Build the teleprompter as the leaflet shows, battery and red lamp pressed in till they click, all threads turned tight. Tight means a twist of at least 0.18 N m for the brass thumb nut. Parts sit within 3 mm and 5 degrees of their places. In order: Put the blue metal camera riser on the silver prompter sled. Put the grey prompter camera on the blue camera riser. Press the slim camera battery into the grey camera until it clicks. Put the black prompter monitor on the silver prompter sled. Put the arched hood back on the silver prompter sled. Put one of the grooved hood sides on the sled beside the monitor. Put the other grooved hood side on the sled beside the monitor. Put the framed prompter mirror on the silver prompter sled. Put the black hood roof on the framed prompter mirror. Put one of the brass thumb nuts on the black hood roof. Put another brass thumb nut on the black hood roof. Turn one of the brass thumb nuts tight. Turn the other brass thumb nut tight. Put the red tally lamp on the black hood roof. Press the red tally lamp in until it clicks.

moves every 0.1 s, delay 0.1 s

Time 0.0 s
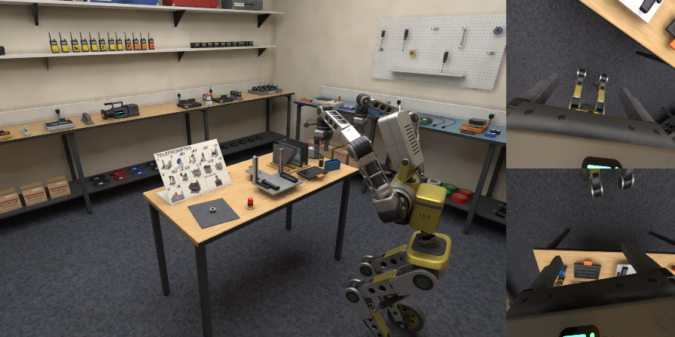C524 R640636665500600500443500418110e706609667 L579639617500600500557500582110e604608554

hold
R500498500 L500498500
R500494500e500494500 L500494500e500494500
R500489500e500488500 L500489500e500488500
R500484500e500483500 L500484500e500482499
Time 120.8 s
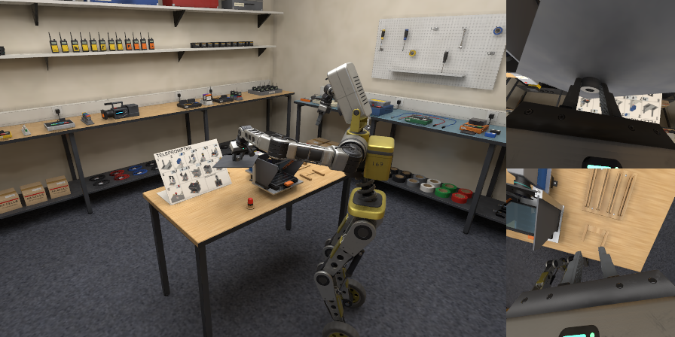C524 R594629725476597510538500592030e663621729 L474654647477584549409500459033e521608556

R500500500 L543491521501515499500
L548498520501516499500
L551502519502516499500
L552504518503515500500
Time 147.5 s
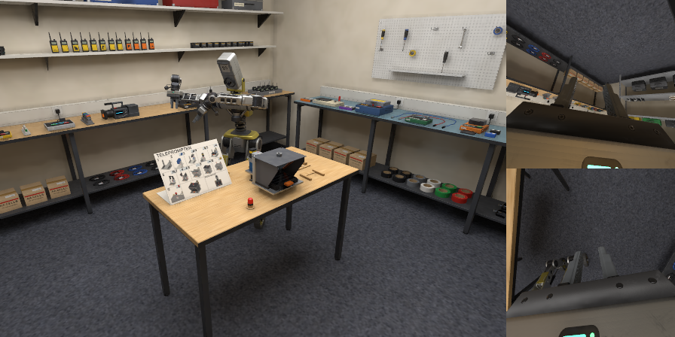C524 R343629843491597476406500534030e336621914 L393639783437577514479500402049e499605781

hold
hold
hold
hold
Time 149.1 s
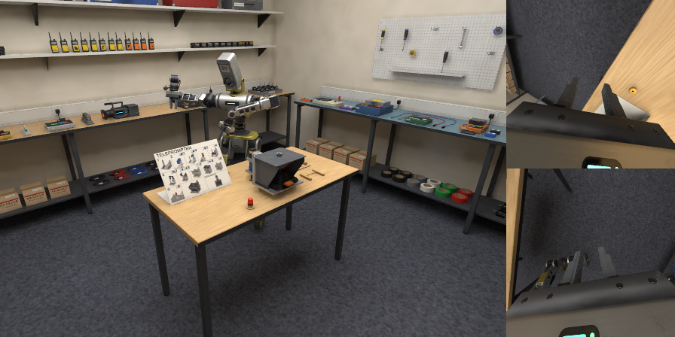C524 R343629841492596475406500533030e335621909 L442674771467594506577531445044e528605780

L554538490508463486500
L554538489506463487500
L554538489505463487500
L555539489503462487500e521519506
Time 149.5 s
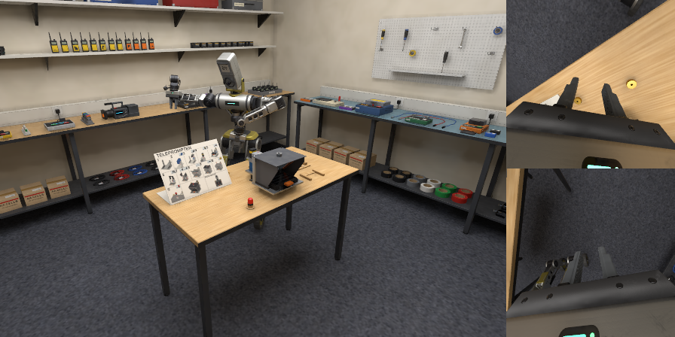C524 R343629841492596475406500533030e335621909 L465691766483599503599517498044e537608782

L554537490501463488500e522524507
L543529492500471491500e516518506
L529519494500480493500e510513504
L514510497500490496500
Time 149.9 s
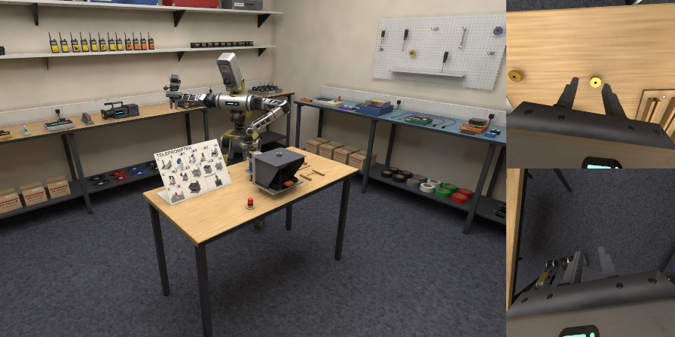C524 R343629841491596475406500533030e335621909 L486705762498600501589502545044e546616785

hold
L500500500499500500500
hold
L500500500500500500500
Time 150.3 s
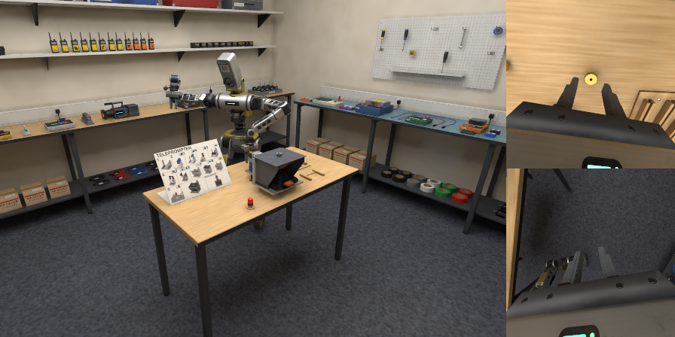C524 R343629841491596475406500533030e335621909 L488707761500600500586500550044e547618786

hold
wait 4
L500506500
L501514499
L502522499
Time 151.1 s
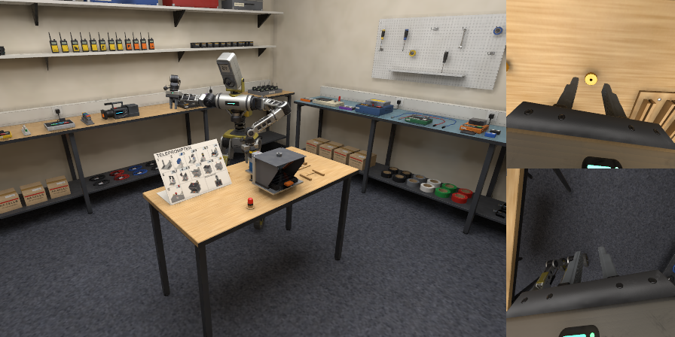C524 R343629841491596475406500533030e335621909 L488708761500600500586500550044e547619785

L503525499
L502520499
L500511499
hold
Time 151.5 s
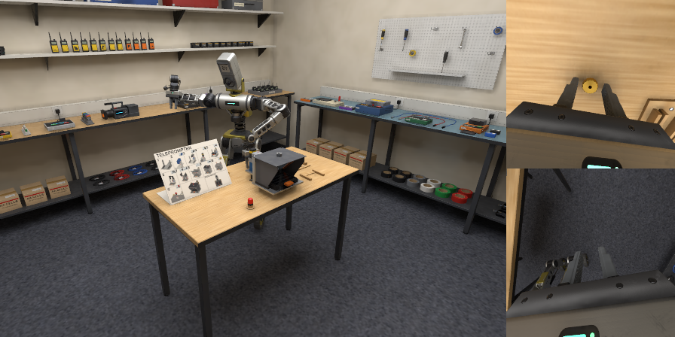C524 R343629841491597475406500533030e335621909 L489717761500600500586500550044e545623784

hold
hold
L500500500500500500460
L500500500500500500460
L500500500500500500467
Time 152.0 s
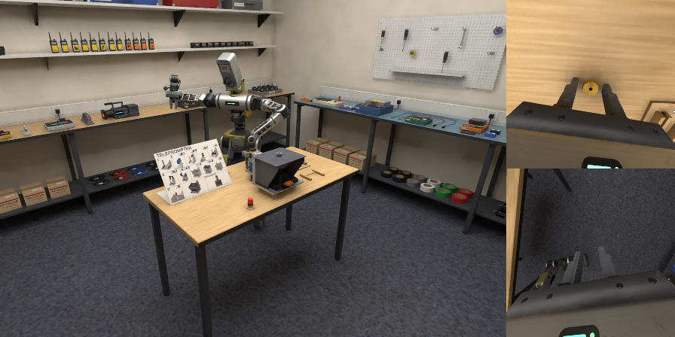C524 R343629841491596475406500533030e335621909 L489718761500600500586500550033e545624784

hold
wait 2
R509507491500497499514 L500492500
R520515480499493498500 L499481501
R531523470498489497500 L496463504
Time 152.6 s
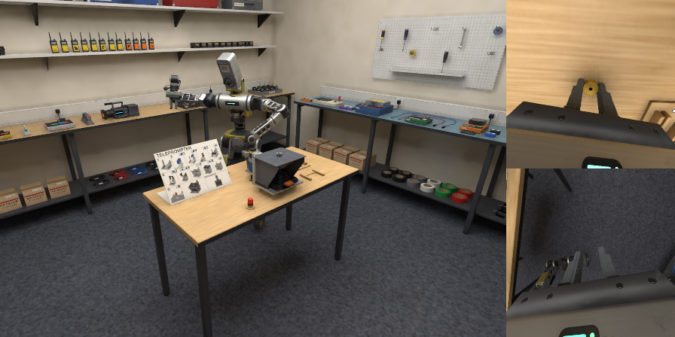C524 R344631839492597475405501531041e335621909 L489717761500600500587500550025e545623784

R539529462497486496500 L493447507e510475507
R543532458496485496500 L490438508e507471507
R544532457495485496500 L490437508
R544532457495485496500 L490438509
